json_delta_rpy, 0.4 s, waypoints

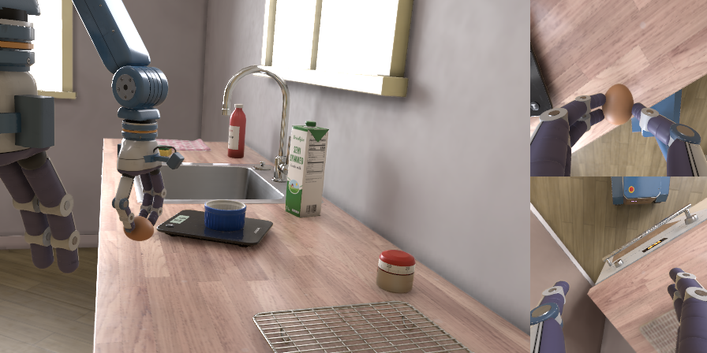R 659 -225 204, 0 0 -100, 0 100 0, 126, tips 0 -75 146, 12 74 147, -12 74 147. L 497 330 78, 1 1 -100, -16 -99 -1, 32, tips 0 25 145, 12 -24 146, -12 -25 146. Camera 907 -514 366, -21 96 -21, 97 23 7

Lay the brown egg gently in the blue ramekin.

{"right": {"position": {"x": 0.3, "y": 0.6, "z": 0.2}}, "left": {"position": {"x": 59.6, "y": 142.6, "z": 45.1}, "rotation": {"roll": 4.3, "pitch": -0.6, "yaw": -3.6}, "grip": 0.14, "thumb": {"thumb_x": 0.0, "thumb_y": -7.6, "thumb_z": -2.1}, "index": {"index_x": 0.0, "index_y": 5.5, "index_z": -1.2}, "middle": {"middle_x": 0.0, "middle_y": 7.1, "middle_z": -1.9}}}
